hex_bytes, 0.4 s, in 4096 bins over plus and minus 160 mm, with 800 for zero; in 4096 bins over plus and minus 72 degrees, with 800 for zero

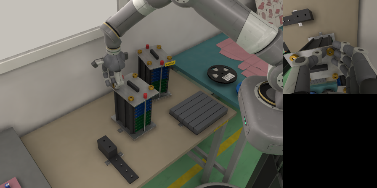R -110 799 989, -1 100 3, -44 -3 90, 21, tips 0 -22 175, 30 16 176, 0 22 178, -30 16 176. Base. Camera 1826, 1 66 75, 100 -1 0

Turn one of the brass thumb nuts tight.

7FF8018008017D4D50F65800800800800800800800800800800800800800800800
